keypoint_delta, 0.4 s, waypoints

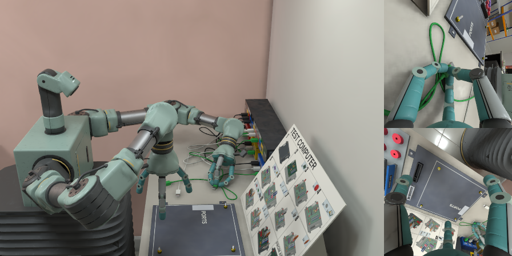R -81 641 959, 0 100 0, -2 0 100, 142, tips 0 -82 147, 71 41 147, -71 41 147. L 88 790 1271, -29 59 -76, -21 -81 -55, 5, tips 0 6 142, 12 -2 144, -13 -3 144. Base. Camera 805, 0 41 91, 100 0 0

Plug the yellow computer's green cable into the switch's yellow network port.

R500500500500500500500500500 L501476503499495497501505504t500486491i474510482m526512482
